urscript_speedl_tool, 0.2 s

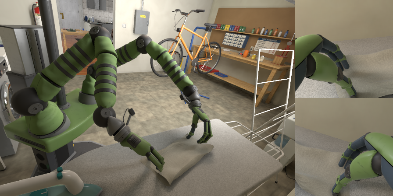R 79 466 381, 52 85 12, 62 -28 -74, 43, tips 16 12 146, 23 70 144, 6 70 144. L 280 466 530, -21 85 -49, -62 27 74, 44, tips 16 -11 147, 23 -70 144, 6 -70 144. Camera 1371, 6 46 88, 99 -12 0

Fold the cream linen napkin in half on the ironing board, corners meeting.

speedl(in_tool([0.028, 0.009, -0.063, 0.15, -0.01, 0.08]), a=5) # right
rq_move(165) # right
set_thumb([0.000, 0.000, 0.000]) # right
set_index([0.000, 0.000, 0.000]) # right
set_middle([0.000, 0.000, 0.000]) # right
speedl(in_tool([0.024, -0.011, -0.057, -0.14, -0.01, -0.07]), a=5) # left
rq_move(166) # left
set_thumb([-0.002, 0.002, -0.005]) # left
set_index([0.000, 0.000, 0.000]) # left
set_middle([0.000, 0.000, 0.000]) # left
